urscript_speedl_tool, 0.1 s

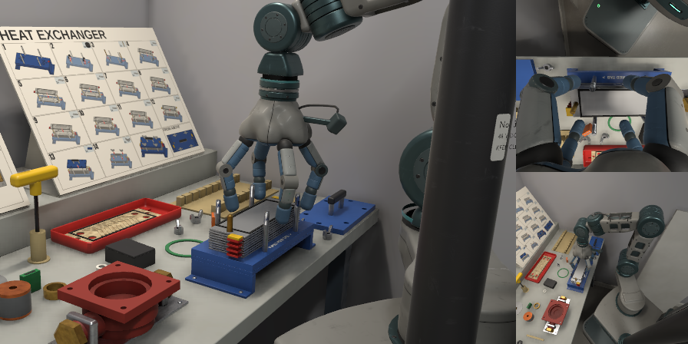R 34 279 875, -2 100 -3, -96 -2 -28, 100, tips 0 -59 157, 59 0 157, 0 59 157, -59 0 157. Base. Camera 369, 1 26 97, 100 -5 0

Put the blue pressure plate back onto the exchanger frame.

speedl(in_tool([-0.020, -0.029, -0.137, 0.00, 0.00, 0.00]), a=5)
rq_move(108)
set_thumb([0.000, 0.058, 0.000])
set_index([-0.056, 0.000, 0.000])
set_middle([0.000, -0.057, 0.000])
set_ring([0.060, 0.000, -0.004])
set_base([0.000, 0.000, 0.00])
